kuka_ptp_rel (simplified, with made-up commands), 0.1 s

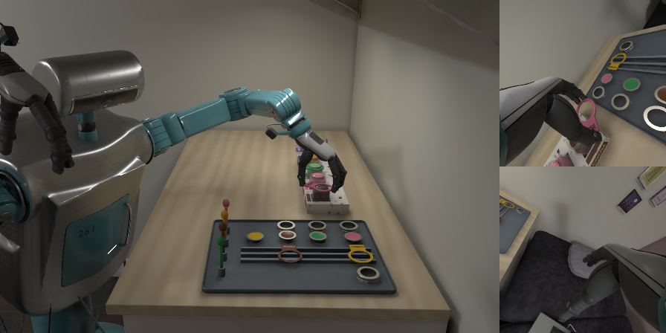R joints 170 60 -79 100 106 -115 45, 444 -314 360, 0 0 -100, 100 0 0, 96, tips 15 -12 123, 21 106 124, 4 106 125. L joints 141 71 -102 111 76 -72 46, 613 358 98, 2 0 -100, -100 -8 -2, 71, tips 15 -3 124, 24 -88 125, 6 -90 125. Torso joints 55. Base. Camera 984 -692 566, -45 82 -36, 88 48 0

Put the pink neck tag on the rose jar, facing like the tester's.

L: PTP_REL {A1 0.46, A2 1.41, A3 0.46, A4 0.62, A5 -1.30, A6 -2.22, A7 2.80}
L: GRIP(55.8)
